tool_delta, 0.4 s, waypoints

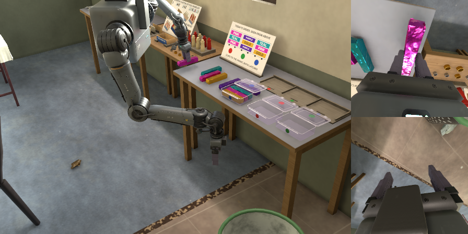R 131 1105 1353, 0 100 0, -23 0 -97, 94. L 17 980 2262, 15 98 9, -50 0 86, 31. Base. Camera 1857, -4 54 84, 100 6 0

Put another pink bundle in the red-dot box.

R501500500 L491433470499497517497 B500500499
